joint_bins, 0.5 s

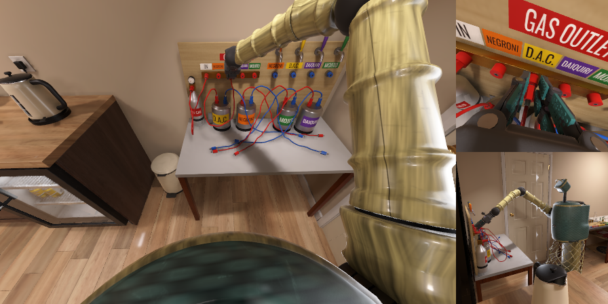R joints 129 12 29 77 80 28 82, 1074 -137 357, 82 -4 -57, -6 -100 0, 19. Torso joints 557. Base. Camera 128 -10 687, 69 -8 -72, -12 -99 0

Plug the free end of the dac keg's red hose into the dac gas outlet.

124 127 129 120 133 128 122 0 128 128 128 128
